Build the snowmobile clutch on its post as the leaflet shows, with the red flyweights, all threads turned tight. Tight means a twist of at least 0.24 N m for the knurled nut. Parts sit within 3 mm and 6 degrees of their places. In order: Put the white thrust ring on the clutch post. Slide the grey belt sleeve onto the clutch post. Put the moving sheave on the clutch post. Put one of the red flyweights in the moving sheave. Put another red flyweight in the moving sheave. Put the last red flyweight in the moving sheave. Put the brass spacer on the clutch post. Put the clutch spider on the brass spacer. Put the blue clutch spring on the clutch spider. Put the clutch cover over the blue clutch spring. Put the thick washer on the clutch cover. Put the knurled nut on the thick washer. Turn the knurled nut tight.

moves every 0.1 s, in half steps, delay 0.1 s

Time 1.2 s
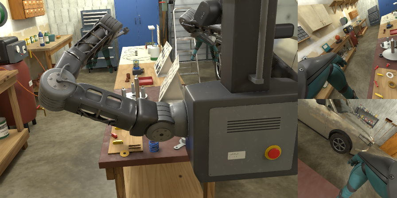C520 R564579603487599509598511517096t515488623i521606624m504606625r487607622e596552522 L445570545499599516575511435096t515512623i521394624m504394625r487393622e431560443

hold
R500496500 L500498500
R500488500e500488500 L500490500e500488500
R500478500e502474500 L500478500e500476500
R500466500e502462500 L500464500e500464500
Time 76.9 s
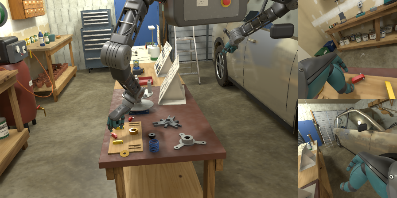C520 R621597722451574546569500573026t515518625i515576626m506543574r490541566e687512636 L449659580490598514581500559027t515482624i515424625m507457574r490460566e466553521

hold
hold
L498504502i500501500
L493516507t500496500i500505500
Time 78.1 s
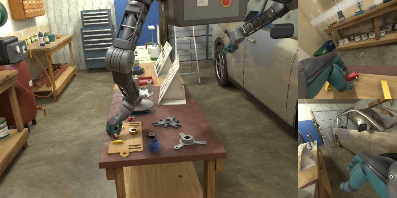C520 R621597721451574546569500573026t515518625i515576626m506543574r490541566e687512636 L445669584490598514581500559014t515474624i516433625m506457574r490460566e468559528

Li499496501
Lt500496500i500504500
Lt500494500i500506500
L502498498500498498500t500494500i500506500
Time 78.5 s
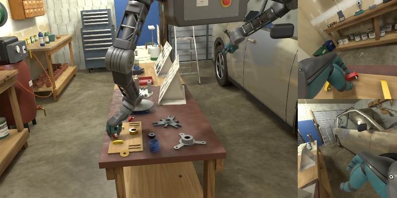C520 R621597721451574546569500573026t515518625i515576626m506543574r490541566e687512636 L445670584490598514581500559016t515475625i515432626m506457574r490460566e468559528

Lt500496500i500506500
Lt500496500i500506500
Lt500496500i501506500
Lt500495500i501507500
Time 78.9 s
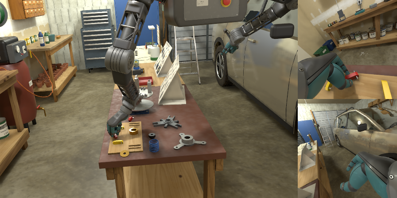C520 R621597721451574546569500573026t515518625i515576626m506543574r490541566e687512636 L446669583490599514580499560006t515469624i515439626m506457574r490460566e468559528

Lt500495500i501504500
Lt501496499i501506498r500500499
Lt501491496i502511495m500500497r500500497
Lt502486494i503516493
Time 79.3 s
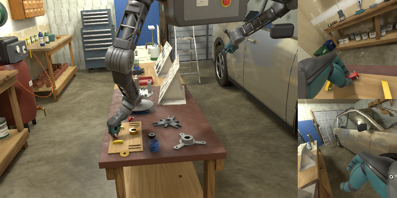C520 R621597721451574546569500573026t515518625i515576626m506543574r490541566e687512636 L446669583490599514580500560002t515466625i516443627m506457574r490460566e468558528

Lm500500497r500500497
Li502514495m500500497r500500497
Lm500500497r500500497
Lm500500497r500500497
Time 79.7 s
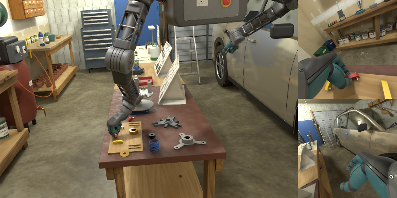C520 R621597721451574546569500573026t515518625i515576626m506543574r490541566e687512636 L446669583490599514580499559000t515466624i518444626m506457570r490460562e468559528

L500490500
L500472500500502500500i501515494m500500497r500499497e484484486
L498446500500506500500e472470475
L498418500498510500500m500500497r500499498e463454463
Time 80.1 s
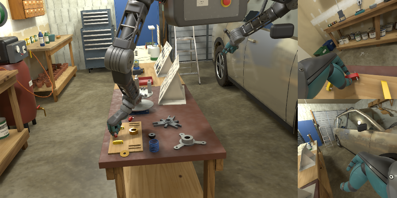C520 R621597721451574546569500573026t515518625i515576626m506543574r490541566e687512636 L446667584490599514581499559000t515466624i517444626m507457567r490459559e467557527

L500398502498516498500e458442459
L501388506498518498500m500499498r500499499e453436462
L504388516496520499500e452440474
L511394535496522499500e456454490
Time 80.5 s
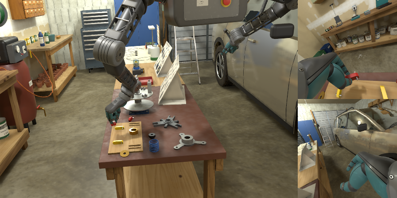C520 R621597721451574546569500573026t515518625i515576626m506543574r490541566e687512636 L446651584492599514585500552000t515466624i516444626m507456564r490458557e458546519

R500500500 L518406558496522499500e465478509
L523422578496520501500e475508528
L528436591496520501500e486532544
L531446599498518498500e493544555
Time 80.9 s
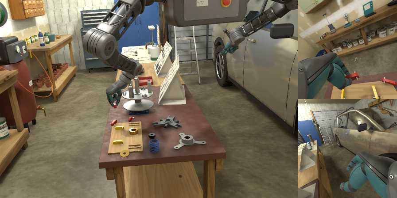C520 R621597721451574546569500573026t515518625i515576626m506543574r490541566e687512636 L449628594495599511593501538001t515466624i516444626m507455563r490458556e451541520

L532448601498518498500e498548563
L532450603496518499500e503552570
L532450601496520501500e506550576
L532450601498520500500e507548582
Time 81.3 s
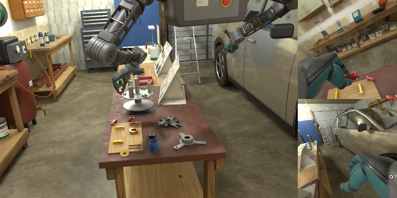C520 R621597721451574546569500573026t515518625i515576626m506543574r490541566e687512636 L455617614497599510597501525001t515466624i516444626m507455563r490458556e450551532

L532454601498518498500e508544588
L532460605498518498500
L535468608496518499500
L535478608496520501500
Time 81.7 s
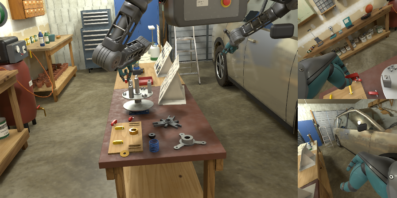C520 R621597721451574546569500573026t515518625i515576626m506543574r490541566e687512636 L462608635498600508599501512001t515466624i516444626m507455563r490458556e452560550

L535486610498520500500
L535492610498520500500e524514602
L535496612498518498500e526508601
L535498612498518500500e529502599
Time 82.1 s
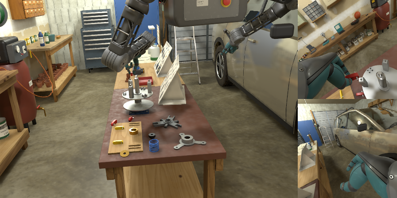C520 R621597721451574546569500573026t515518625i515576626m506543574r490541566e687512636 L470604657498600505600502498001t515466624i516444626m507455563r490458556e458566571

L535498610498518500500e533498596
L535498610498520500500e535492594
L532512605498520498500e534488584
L529538593498522500500
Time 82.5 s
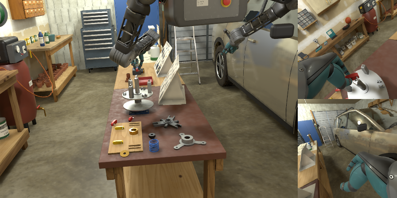C520 R621597721451574546569500573026t515518625i515576626m506543574r490541566e687512636 L477604680499600503599502484001t515466624i516444626m507455563r490458556e465565592

L521568568496524501500
L513594535498522500500
L503600510498518500500t503487496r500499499
L499586496500514500500
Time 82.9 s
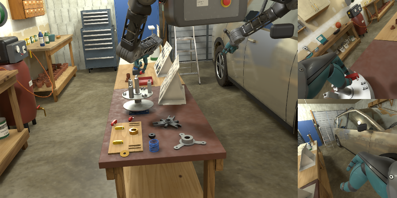C520 R621597721451574546569500573026t515518625i515576626m506543574r490541566e687512636 L482616695498600500595502469001t515466624i516444626m507455563r490458556e471564602

L500556498500510500500
L500526498
hold
hold
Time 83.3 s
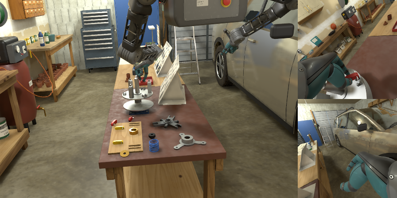C520 R621597721451574546569500573026t515518625i515576626m506543574r490541566e687512636 L482628695498600499593502462001t516466624i516444626m507455563r490457555e473565601

hold
hold
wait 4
L495514495501502504500
L492526489501506506500
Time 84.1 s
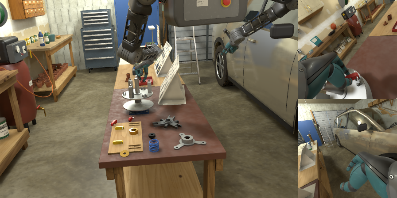C520 R621597721451574546569500573026t515518625i515576626m506543574r490541566e687512636 L482628695498600500593502462001t516466624i516444626m507455563r490457555e472565601

L490532485501508506500e490500489
L490526487501506506500e491500493
L493514493
hold
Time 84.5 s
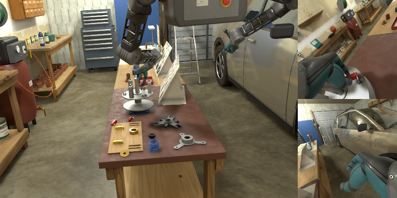C520 R621597721451574546569500573026t515518625i515576626m506543574r490541566e687512636 L480634692493600500591506458001t516466624i516444626m507455563r490457555e471565599

hold
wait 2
L500502502500504498500
L500502502500506498500
L500504500
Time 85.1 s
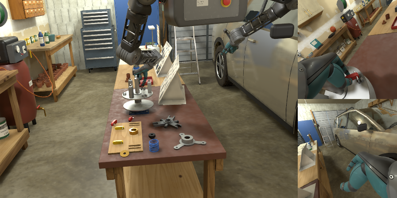C520 R621597721451574546569500573026t515518625i515576626m506543574r490541566e687512636 L480635692494600500590506457001t516466624i516444626m507455563r490457555e471565599

L502504500500502500500
L500506500
L500506500
L500508500
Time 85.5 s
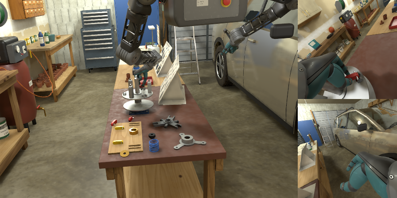C520 R621597721451574546569500573026t515518625i515576626m506543574r490541566e687512636 L480636692494600500589506455001t516466624i516444626m507455563r490457555e471565599

L500508500
L500510500
L500512500
L500516500t501487496
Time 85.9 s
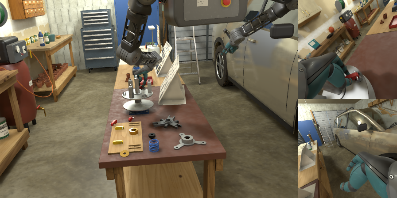C520 R621597721451574546569500573026t515518625i515576626m506543574r490541566e687512636 L480638692494600500589506456001t516466624i516444626m507455563r490457555e471565599

L497520496
L497516496
L500510498
hold
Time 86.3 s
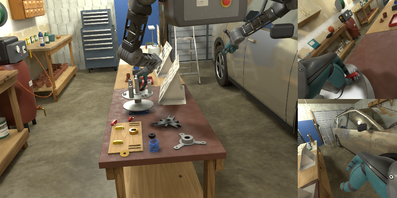C520 R621597721451574546569500573026t515518625i515576626m506543574r490541566e687512636 L480641692494600500589506456001t516466624i516444626m507455563r490457555e472566599

L500502500
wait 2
Lt500493498i501508497
L500500500t500499500i500500501
Lt500502500i500498500
Lt500504500i499496499
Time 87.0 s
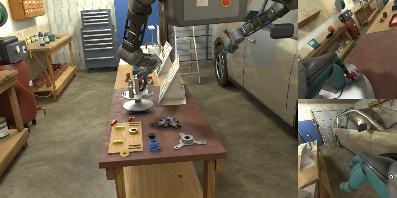C520 R621597721451574546569500573026t515518625i515576626m506543574r490541566e687512636 L480641692494600500589506456002t515467624i516443626m507455563r490457555e473566599

L500500500t500511500i499487499m500500502r500501503
Lt500511500i499487499m500503504r500501505
Lt500504500i500492500m500501506r500501505
L500494500r500501505
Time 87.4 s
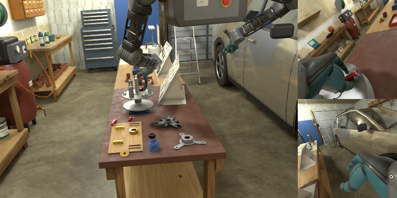C520 R621597721451574546569500573026t515518625i515576626m506543574r490541566e687512636 L480641692494600500589506456019t515478624i515431625m507457566r490458559e473566599

L500474500m500499506r500501505
L500452500i500501500r500501504
L500426502m500500502
L500410502m499500502r500501501e469490496
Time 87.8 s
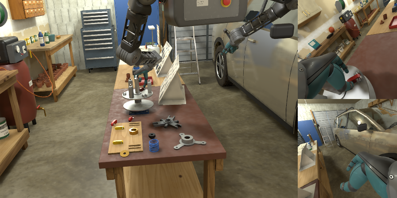C520 R621597721451574546569500573026t515518625i515576626m506543574r490541566e687512636 L480635692494600501589506456018t515476624i515430625m507457573r490459565e471566598

L500394500e466486499
L495388495
L490394473502500498500
L483408446504498497500
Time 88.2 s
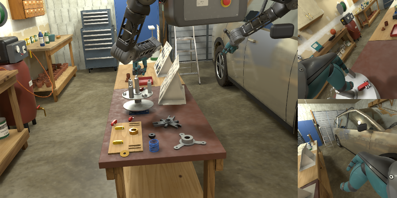C520 R621597721451574546569500573026t515518625i515576626m506543574r490541566e687512636 L479613691494600501589506456017t515476624i515431625m506457574r490460566e465563597

L473436417505496495500
L466462400507494495500e441490407
L463484388509494495500e437482391
L462500386509494495500e442472383
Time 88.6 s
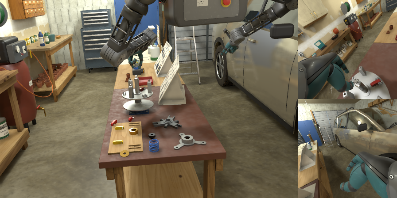C520 R621597721451574546569500573026t515518625i515576626m506543574r490541566e687512636 L474601674498600506591505458017t515476624i515431625m506457574r490460566e454562583

L465518390509494493500e450464382
L466534394511494492500e454454385
L466550398511494494500e458446395
L469562401509494495500
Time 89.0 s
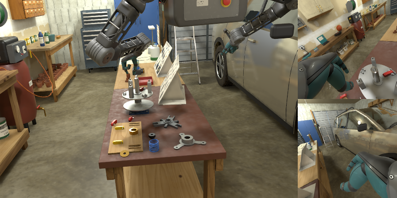C520 R621597721451574546569500573026t515518625i515576626m506543574r490541566e687512636 L466605652502599514593503463017t515476624i515431625m506457574r490460566e443555559

L472572411509494495500
L473580419511494494500
L477592434511494494500
L483604452511494494500e514500472
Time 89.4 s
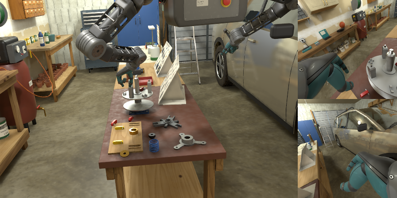C520 R621597721451574546569500573026t515518625i515576626m506543574r490541566e687512636 L460621634505598521594502467017t515476624i515431625m506457574r490460566e438544543

L492614473511494494500e531526488
L496616486511494494500e544544498
L500616498509494495500e553554507
L503610506507496495500e555556517
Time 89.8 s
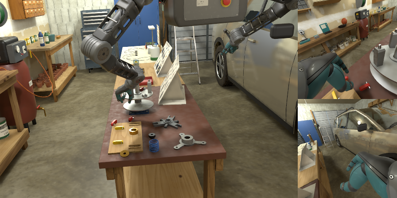C520 R621597721451574546569500573026t515518625i515576626m506543574r490541566e687512636 L459644629508595529596501471017t515476624i515431625m506457574r490460566e443548539

L504588516506498497500e546548524
L507562519
L504530514
hold
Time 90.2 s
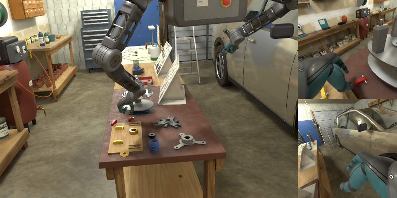C520 R621597721451574546569500573026t515518625i515576626m506543574r490541566e687512636 L460660633510594533596500472017t515476624i515431625m506457574r490460566e453558543

L498500500
hold
hold
hold
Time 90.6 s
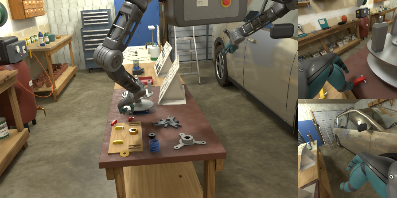C520 R621597721451574546569500573026t515518625i515576626m506543574r490541566e687512636 L460661633510594533596500472017t515476624i515431625m506457574r490460566e454559544

hold
L504516514500498500500
L508534527
L512542533500498500500
L510540527500498500500
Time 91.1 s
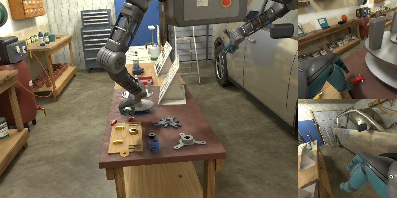C520 R621597721451574546569500573026t515518625i515576626m506543574r490541566e687512636 L461665637509594533596500473017t515476624i515431625m506457574r490460566e457562547

L504534518
L501526510
L501514504
hold
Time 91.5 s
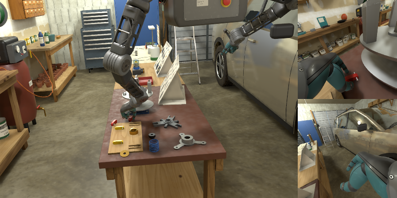C520 R621597721451574546569500573026t515518625i515576626m506543574r490541566e687512636 L462672640509594533596500474017t515476624i515431625m506457574r490460566e462566552

hold
hold
Lt500496500i500505500
hold
L498500500t500496500i500505500
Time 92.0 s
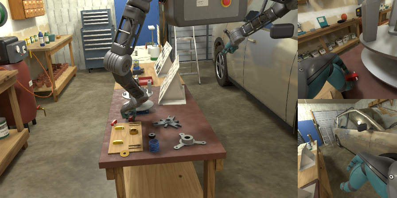C520 R621597721451574546569500573026t515518625i515576626m506543574r490541566e687512636 L462672640509594533596500474014t515474624i515433625m506457574r490460566e462566553

Lt500497500i500505500
Lt500497500i500505500
Lt499497500i500505500
Lt499497500i500505500
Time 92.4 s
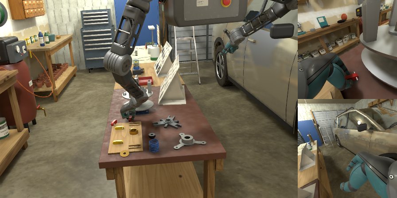C520 R621597721451574546569500573026t515518625i515576626m506543574r490541566e687512636 L462672640509594533596500474007t515470624i516439626m506457574r490460566e462566553

Lt500497500i501505500
Lt500496500i501506500
Lt501500500i500503500
Lt501495498i501506497m500500499
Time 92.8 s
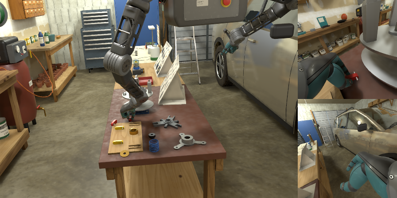C520 R621597721451574546569500573026t515518625i515576626m506543574r490541566e687512636 L462672640509594533596500474003t515468625i516443626m506457574r490460566e462566553

Lt501489496i502511495m501500497r500500497
Lt501485495i502513494
Lt501486496m500500497r500500497
L500490500m500500497r500500497
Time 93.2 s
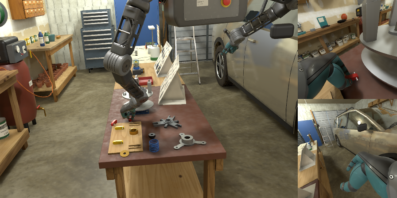C520 R621597721451574546569500573026t515518625i515576626m506543574r490541566e687512636 L462672640509594533596500474001t515467624i516445625m507457572r490460563e462566553

L500472500m500500497e481488491
L500456500500508502500t502487496m500500497r500500497
L498446502498522502500
L500444502494532503500m500500497r500499497
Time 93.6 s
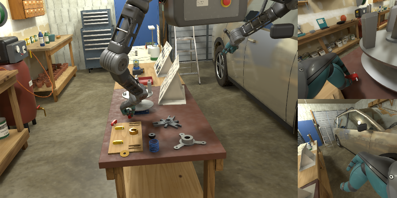C520 R621597721451574546569500573026t515518625i515576626m506543574r490541566e687512636 L462666640509594532595501470001t515467624i516445625m506456568r490460559e459564551

L499440504495538505500
L498438502495538505500m500500497
L500438502494538503500m500500497r500499499e433444497
L498438502494540503500
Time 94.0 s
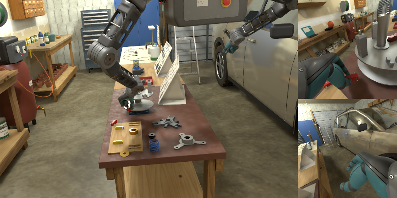C520 R621597721451574546569500573026t515518625i515576626m506543574r490541566e687512636 L462653640514596525585502447001t515467624i516445625m507456565r490459557e448556547

L499438504494540503500m500499498r500499499
L500438502494538503500
L501438504495538505500
L501438504497538504500
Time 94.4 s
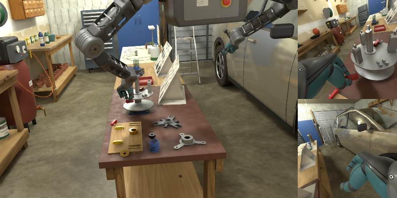C520 R621597721451574546569500573026t515518625i515576626m506543574r490541566e687512636 L462641640517597517567501426002t515467624i516445625m507455563r490458556e435544548

L501438504497538504500
L500438502497538504500
L500438502497540506500
L500438502497540506500
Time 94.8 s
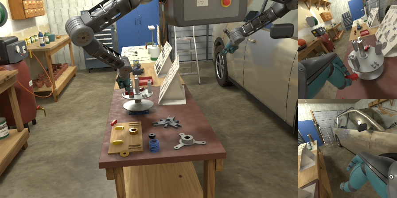C520 R621597721451574546569500573026t515518625i515576626m506543574r490541566e687512636 L462628640517598510544501410002t515467624i516445625m507455562r490458556e426530550

L500438502499538506500
L500438502499538506500
L502438500497538506500
L503442504499538506500
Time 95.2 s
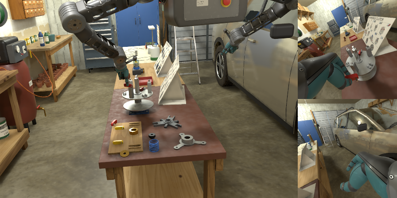C520 R621597721451574546569500573026t515518625i515576626m506543574r490541566e687512636 L462616640514599504518502402002t515467624i516445625m507455562r490458556e420516552

L505450507499538506500
L512466511499538506500
L517482518499538506500
L521502523501538506500
